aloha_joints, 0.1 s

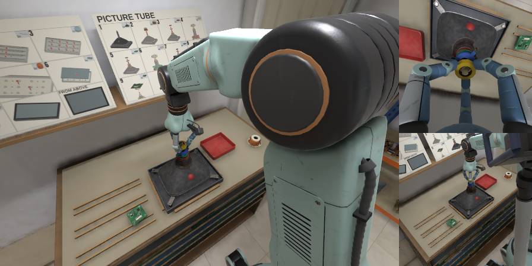R joints 1 7 99 0 64 -76, 438 -4 228, 0 0 -100, 26 96 0, 30, tips 0 -23 145, 19 11 146, -20 12 146. Torso joints 207. Base. Camera 47 165 662, 63 -40 -67, -54 -84 0
[0.012, 0.124, 1.720, 0.007, 1.120, -1.318, 0.21, 0.000, -0.023, 0.145, 0.019, 0.011, 0.146, -0.020, 0.012, 0.146, 0.207, 0.000, 0.000, 0.000]

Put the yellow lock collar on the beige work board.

[0.012, 0.116, 1.704, 0.007, 1.143, -1.318, 0.11, 0.000, -0.009, 0.140, -0.001, 0.000, 0.135, 0.001, 0.000, 0.135, 0.207, 0.000, 0.000, 0.000]
